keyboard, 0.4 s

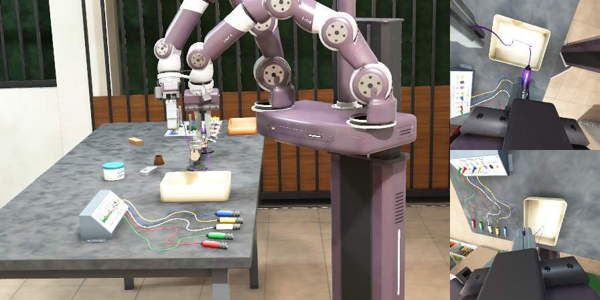R -173 422 2144, 3 95 -30, -12 30 95, 5. L -79 431 2072, 0 98 19, 100 0 -1, 15. Base. Camera 644, -1 23 97, 100 4 0

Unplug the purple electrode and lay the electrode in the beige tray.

R> d4 r1 w6 k1 q1 l1 x5 L> a3 r1 w2 e3 x7
